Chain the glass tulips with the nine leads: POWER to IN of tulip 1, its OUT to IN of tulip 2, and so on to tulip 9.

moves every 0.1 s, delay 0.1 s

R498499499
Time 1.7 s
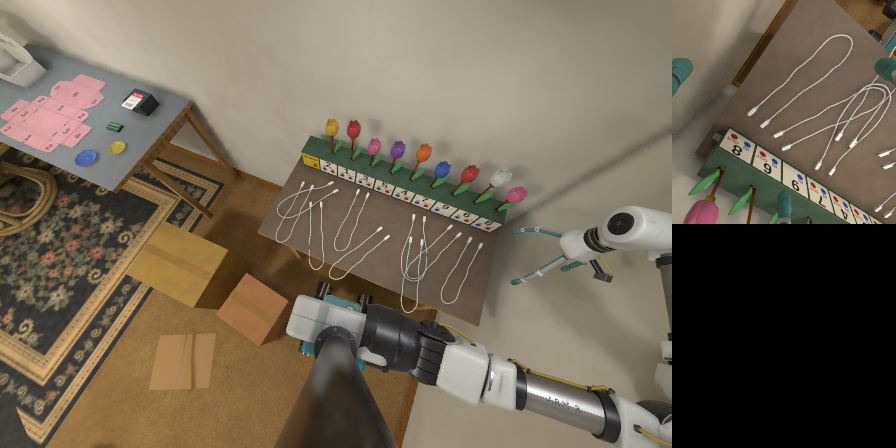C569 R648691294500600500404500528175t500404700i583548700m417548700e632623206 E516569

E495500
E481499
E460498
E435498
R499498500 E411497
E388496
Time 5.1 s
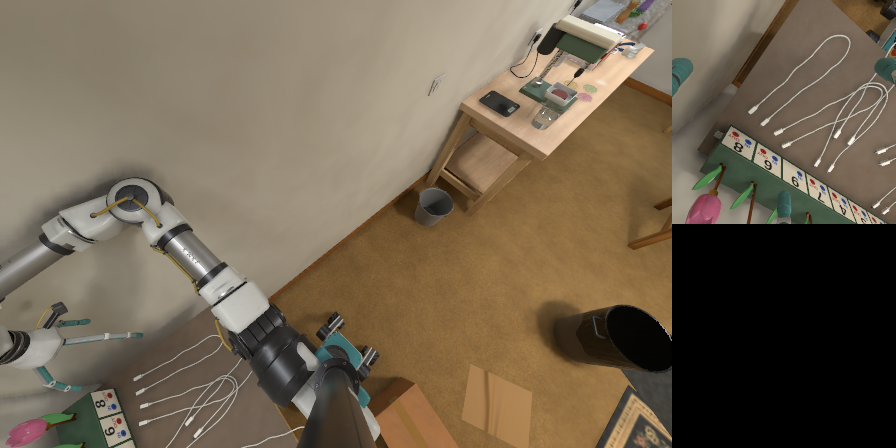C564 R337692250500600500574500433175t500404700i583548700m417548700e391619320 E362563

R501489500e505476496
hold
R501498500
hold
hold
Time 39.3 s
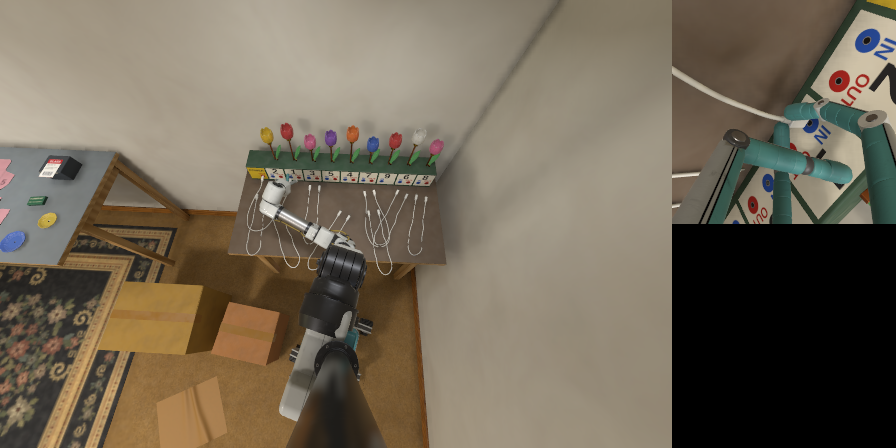C567 R434778430504577564504436577034t500553654i509502697m492502697e501742329 E428566

R503496518i490506499m510506499
R504497519i491510500m508507499
R503498512i490503498m510497497
R501497502i491499497m509493496
R500499490t500501501i491499497m510493496
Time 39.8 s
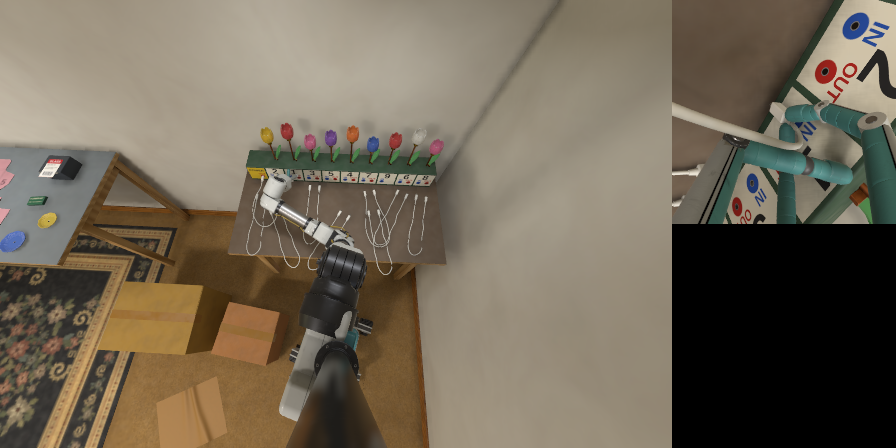C567 R435777436504577564504436577034t500553653i508503698m493507698e501740332 E428566

R498502480
R498503479m510496496
R499501485i491500497m510497497
Rm510498497
Rm510499497
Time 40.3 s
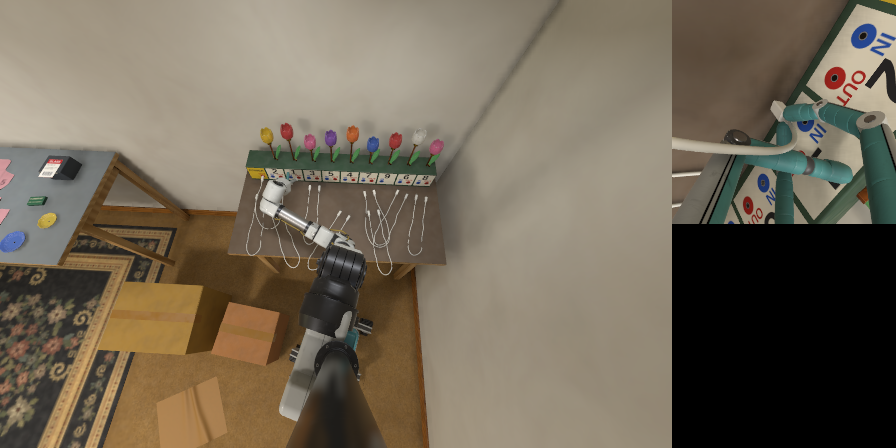C567 R434778431503576564504436576034t500554654i508501697m493504698e501742329 E428566

Ri491499497
Rm510497497
R500498498
hold
hold
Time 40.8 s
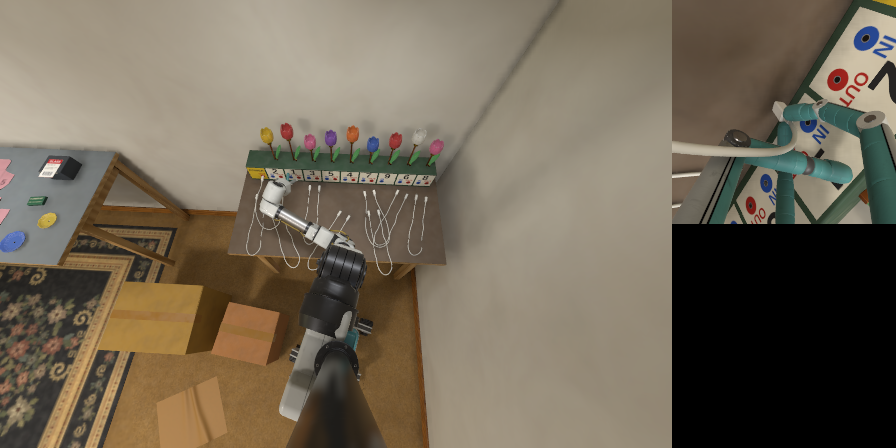C567 R434778430504577564504436576034t500554655i508501697m494505698e501742328 E428566

R500498498
hold
hold
R500498494
R500498490500499501500
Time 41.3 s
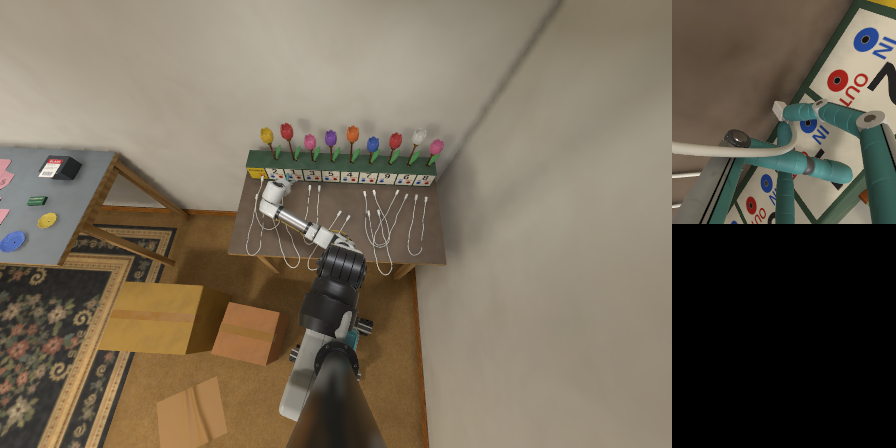C567 R434778430503577564504436577034t500554655i508501697m494505698e501742328 E428566

R501498490
R501498493
hold
hold
hold
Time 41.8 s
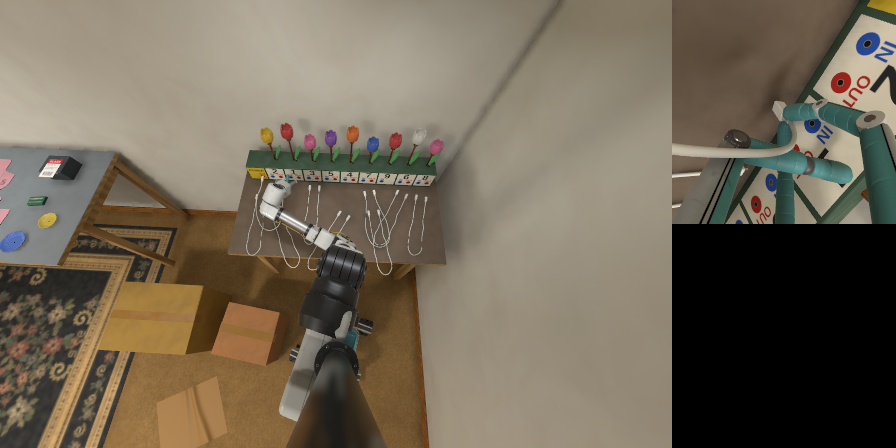C567 R434778428502577564504436577034t500554655i508501697m494505698e502743326 E428566

hold
hold
R501499499
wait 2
R502489491e504499502
R504481483
R515478476501500499500
R527483473
R533495476
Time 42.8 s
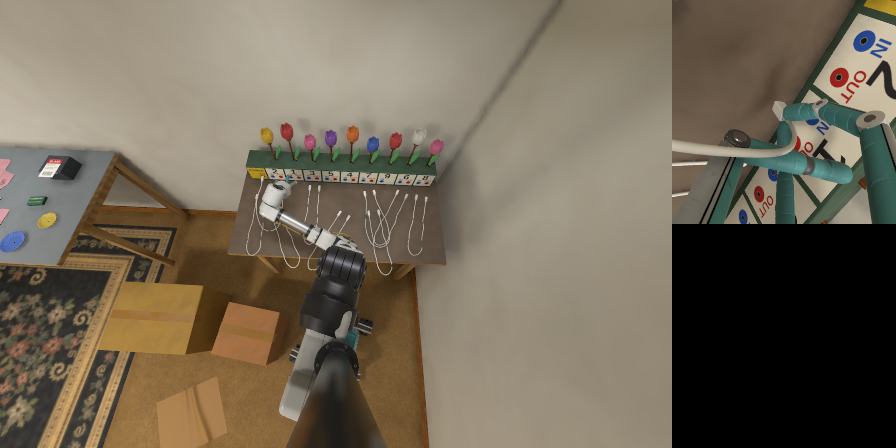C567 R435774424502577564504436576034t500554655i508501697m494505698e504743325 E428566

R532507481
R523519489
R512527494e514502490
R505531497e508501494
R502530498
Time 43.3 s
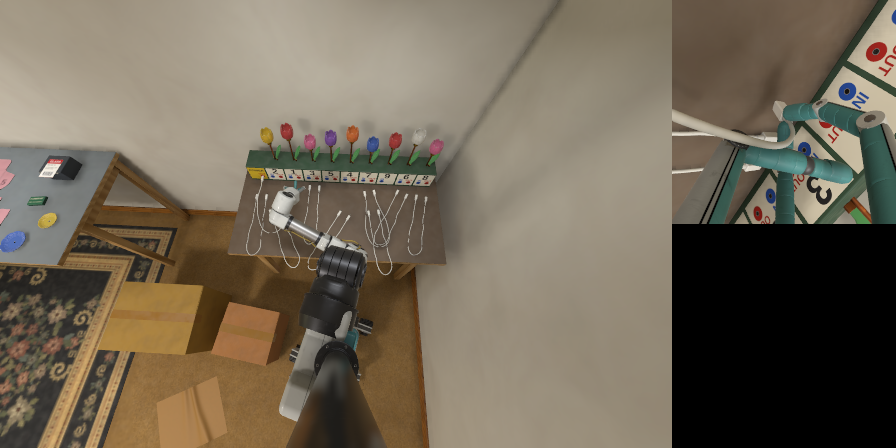C567 R446777417503576565503435576034t500554655i508501697m494505698e514745319 E428566

R501524499
hold
Ri492501498m509497497
Ri493501498m510497497
Rm510498497
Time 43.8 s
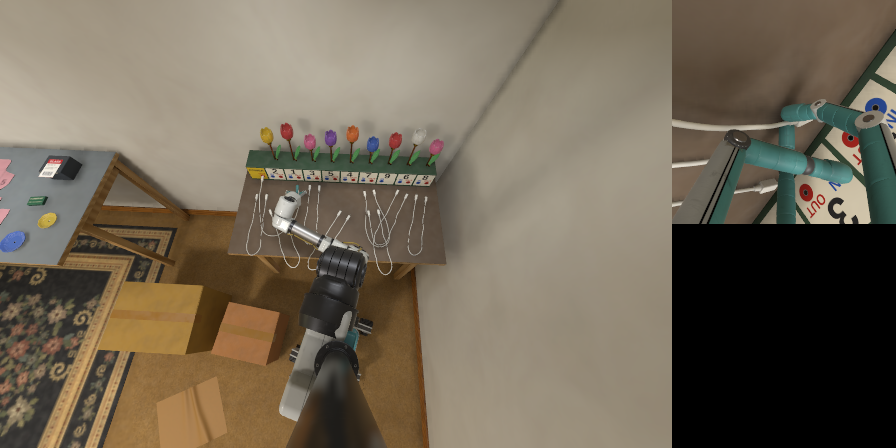C567 R446786418503576565503435576033t500554655i507500697m495506698e515746317 E428566

hold
Ri513507500m487507500
Ri510506498m488505499
Ri510505497m488503498
Ri505504501m495500500
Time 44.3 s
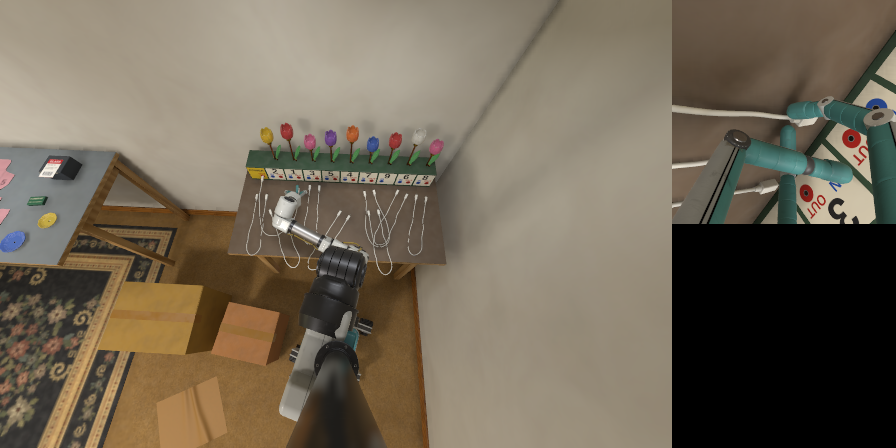C567 R446786417503576565503435576044t500554655i515505696m487511698e515746317 E428566

Ri500503504m500498502
Ri498502504
Rm502498501
Ri498500501
hold
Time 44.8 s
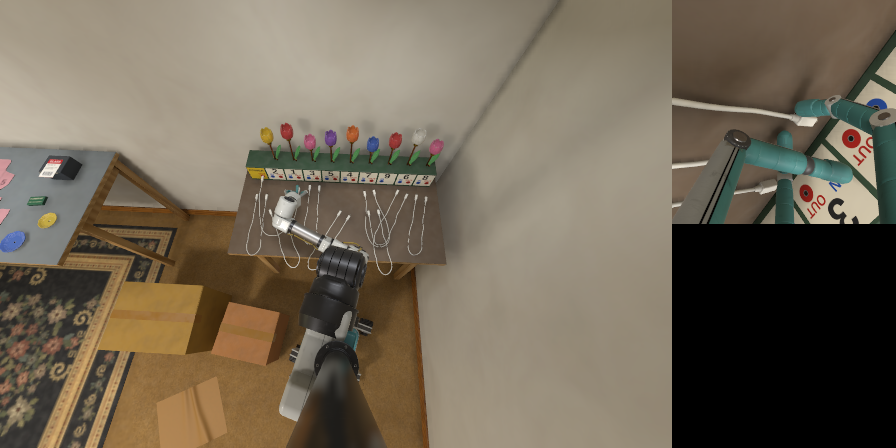C567 R446786417503576565503435576048t500554655i517509699m484510699e515746317 E428566

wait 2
R501484499
R501470499
R500458499
R500458499
R500468499
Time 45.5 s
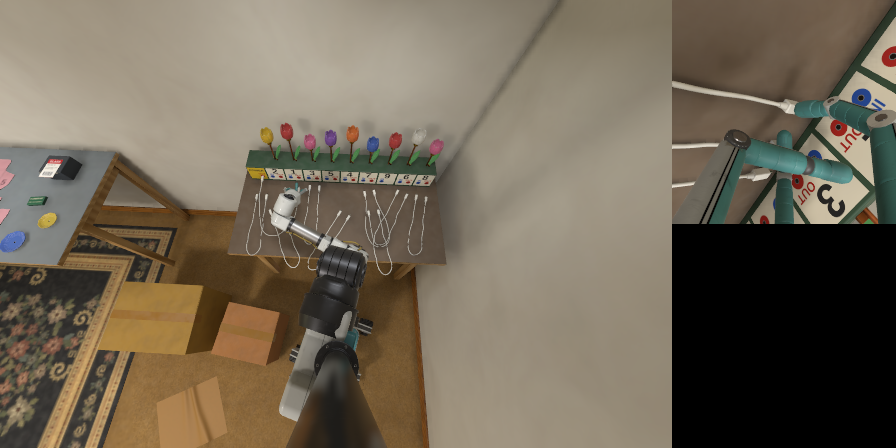C567 R446779417503576565503435576047t500554655i516509699m485509699e515746318 E428566

hold
R501492499
hold
hold
hold
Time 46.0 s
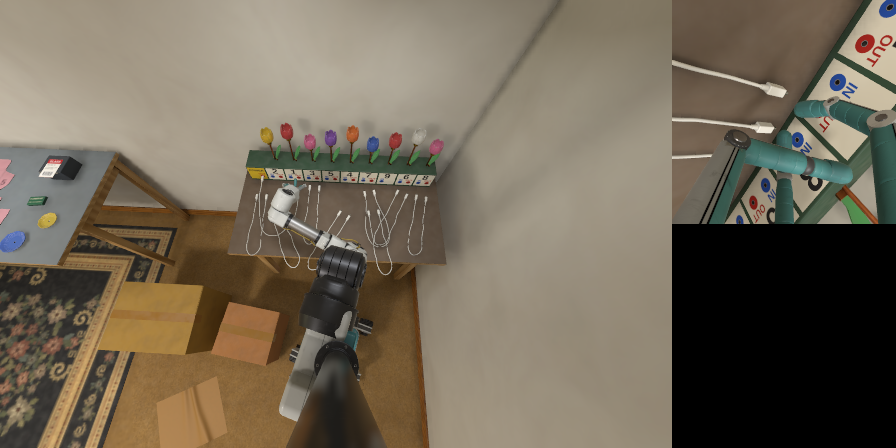C567 R446772418503576565503435576047t500554654i516509699m485509699e513745320 E428566

R500508500e503499503
R499519502
R499529504500499500500
R499532504
R500531502
R500526500
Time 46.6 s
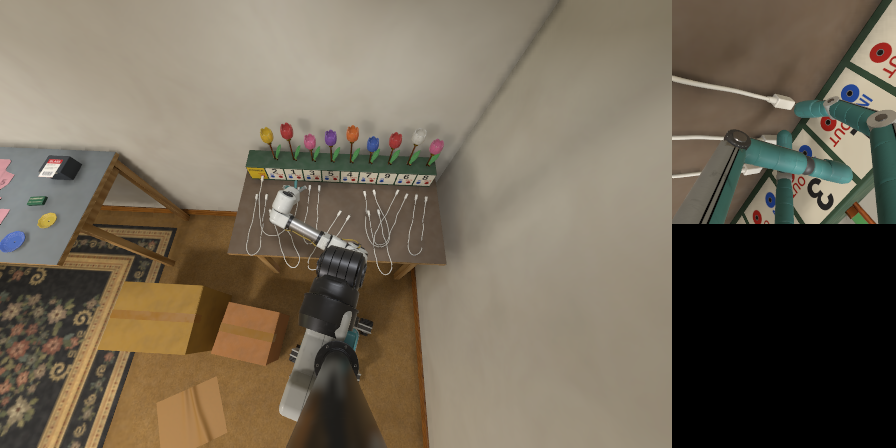C567 R445779419503576565503435576047t500554654i516509699m485509699e514745319 E428566

R500517499
R500508499
hold
hold
hold
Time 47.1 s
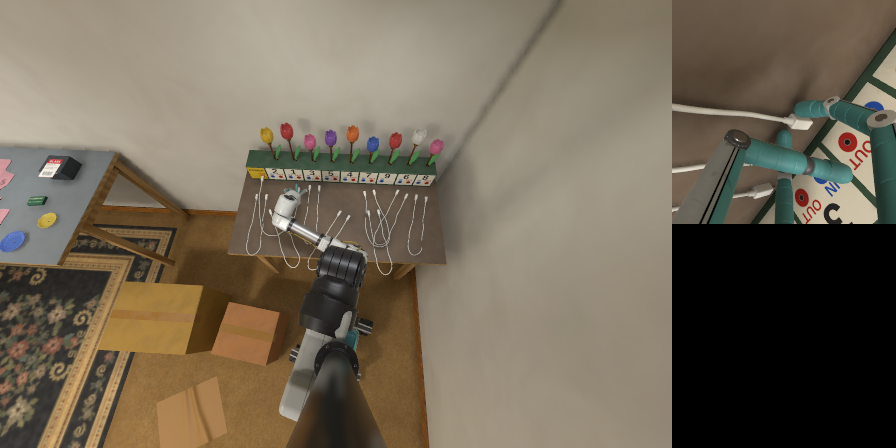C567 R445786419503576565503435576047t500554654i516509699m485509699e514746318 E428566

Ri496498501m504498501
Ri492496499m507496499
Ri492495498m507495499
Ri491494497m508495498
Ri491494497m508495498
Ri491494496m509495497
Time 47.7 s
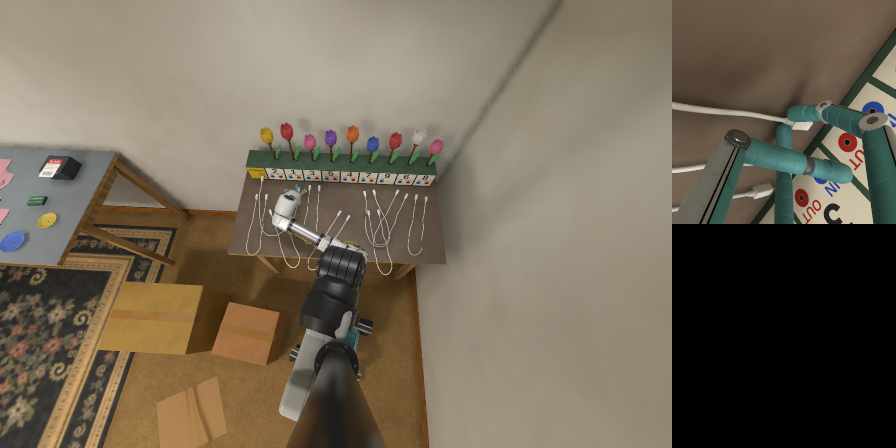C567 R445786419502576565503435576036t500554654i508505698m491505699e514746318 E428566

Rm510496496
Ri490496496
Ri489497496m511498496
Ri489498496m512499496
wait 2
R500488500499500500500
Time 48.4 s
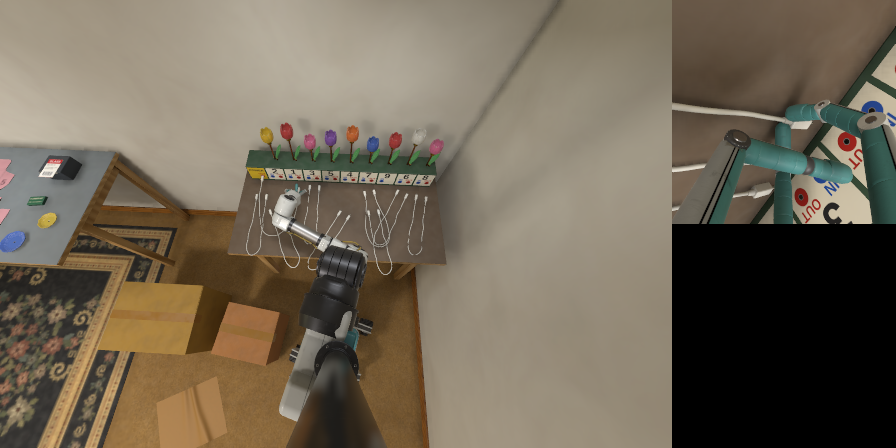C567 R445786419503576565503435576035t500554654i508504698m492504699e514746318 E428566

R496477502
R482472507e482495518
R469476511e470493523
R467485518500501500500e467492525
R475492523
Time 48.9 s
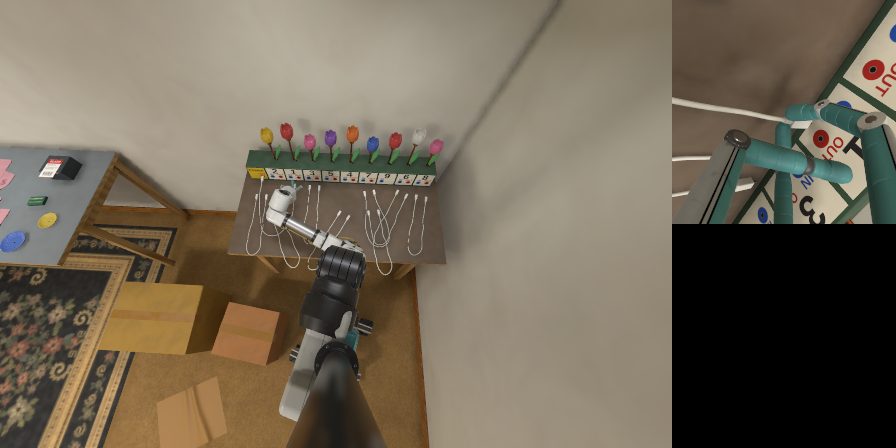C567 R441780421502577564502436577035t500554654i509503698m492504699e510745322 E428566

R487496519
R495498511500500501500
hold
hold
hold
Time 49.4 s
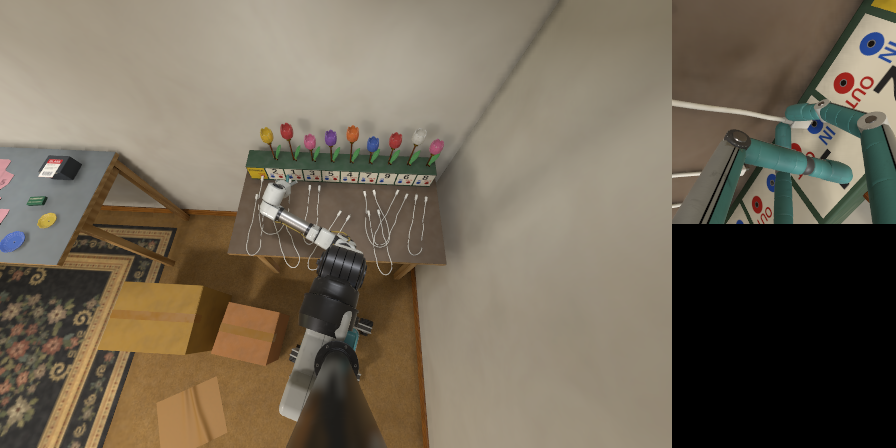C567 R434778428503577564503436577035t500554654i509503698m492504699e503743327 E428566

hold
R501497499
R502497500
R502497500
R502497501
R501498501
R501498502
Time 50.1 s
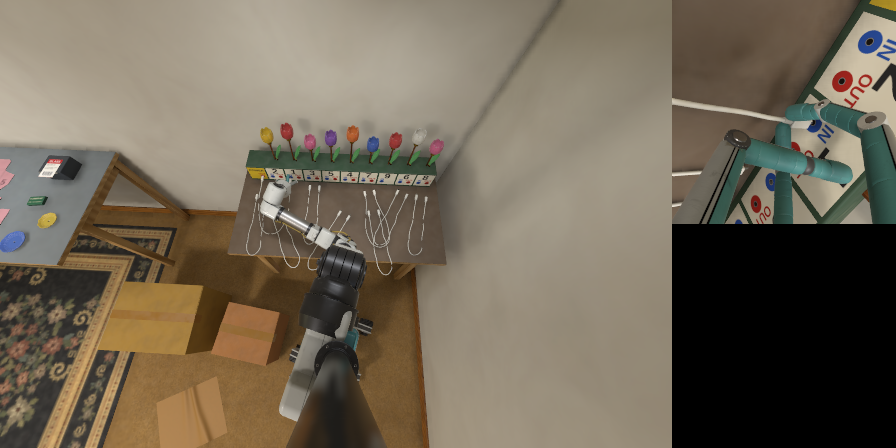C567 R435778428503577564503436577035t500554654i509503698m492504699e503743327 E428566

R501498502
R501498503
R500498503
R499499503
R500498506
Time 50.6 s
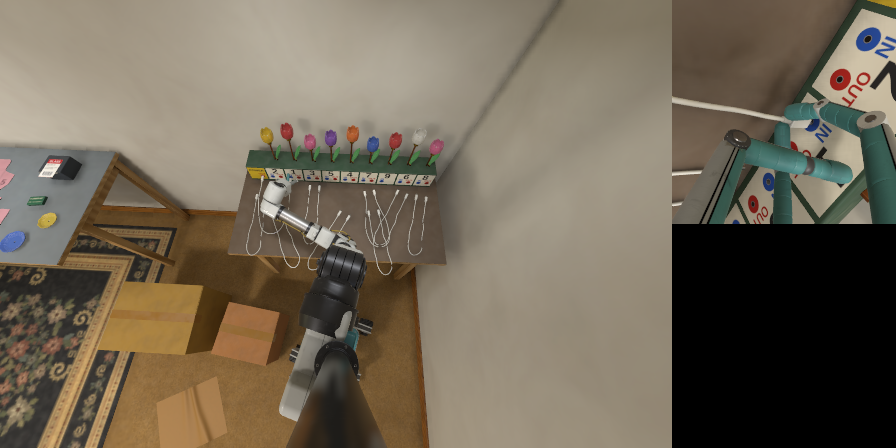C567 R435778429503577564503436577035t500554654i509502698m492502698e503742328 E428566

R501497509
R502496512
R503496514
R503495516i489503498m511504498
R503495517i490506499m510507499
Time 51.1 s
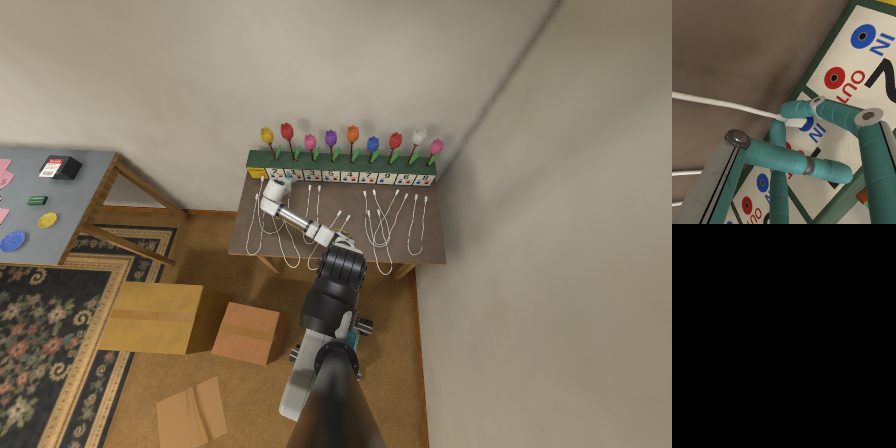C566 R435777433503577564503436577035t500554654i509497697m492497697e502741331 E428566

R503496515i491510499m510509499
R503498510i491513500m509512500
R501500497i492513501m508511500
R499502487501501500500i488508499m511508499
R499502486
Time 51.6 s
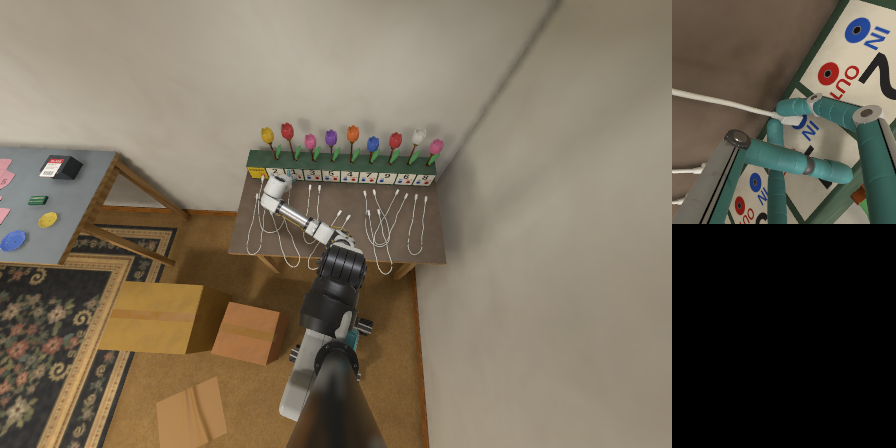C566 R435777436502577563503437577036t500554654i509494696m492496696e501741333 E428566

R500501490
Ri488499496m512499496
Ri488497496
R500498496m511497496
hold
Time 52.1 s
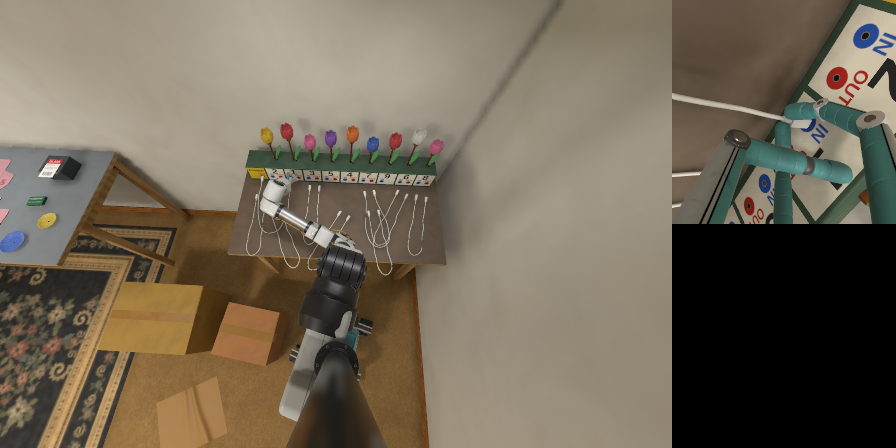C567 R435778431503577564504436577035t500554654i509502698m492503698e501742328 E428566

Ri513507500m487507500
Ri512506498m488506498
Ri512505498m488506498
Ri504503501m497502501
Ri498501502m502500502
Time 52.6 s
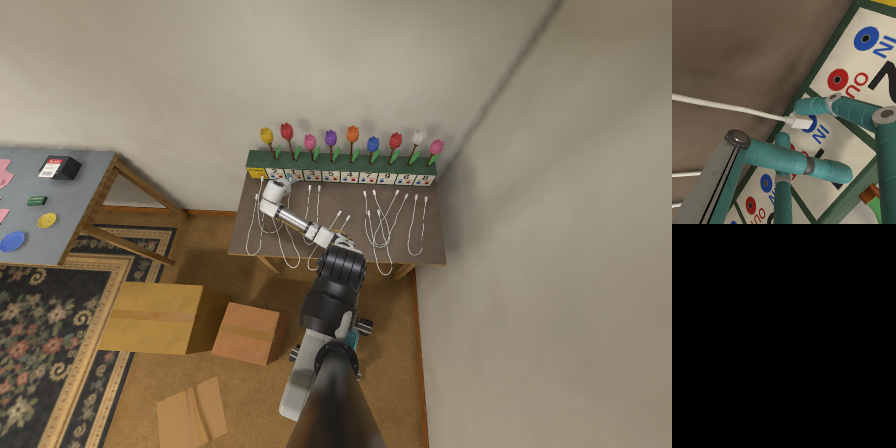C567 R434778430503577564504436577050t500554654i519507697m482509697e501742328 E428566

Ri496501503m504499503
Ri496500501
Ri497500501
hold
Ri499500500
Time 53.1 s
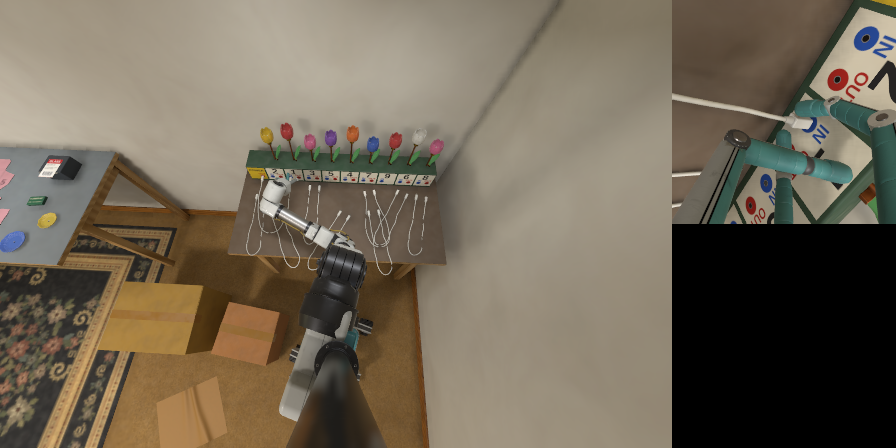C567 R435778430503577564504436577047t500554654i516509700m484509700e501742328 E428566

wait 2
R501488494500496500500
R501479486500492500500e515498502
R498477470500487500500e524501495
R494482455500484500500e530504487
R490490443500482500500e531507479
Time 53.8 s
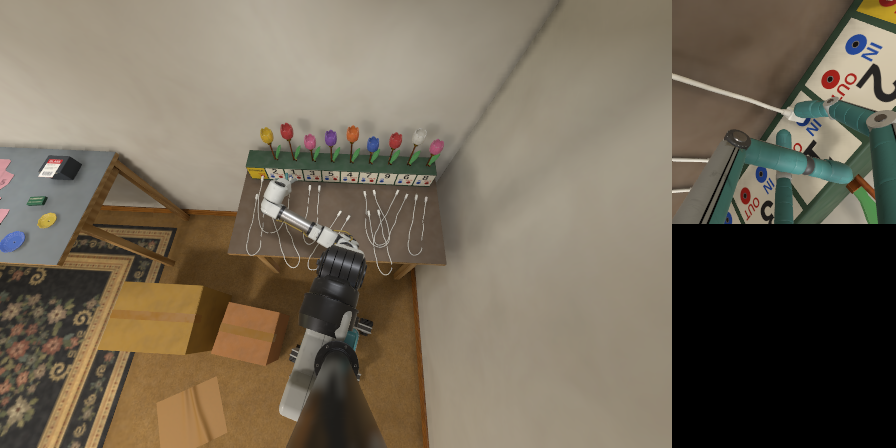C567 R434773425497577564497436577046t500554654i515509699m485509700e505742328 E428566

R488495437501481500500e532507476
R488497436500481500500e531505476
R488498437500482500500e530503478
R490499444500484500500e526501482
R491499455500487500500
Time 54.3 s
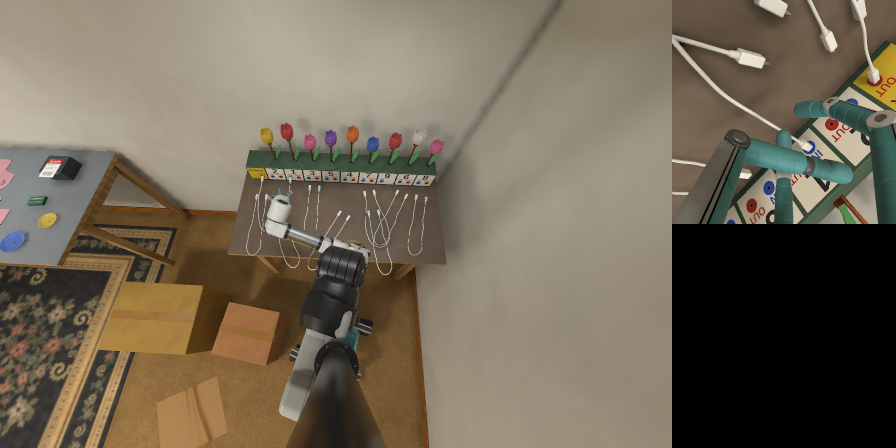C567 R428771401481577561477436573046t500554654i515509699m485509700e517745319 E428566

R495499471
R497499485500496501500
hold
R500499498500499500500
hold
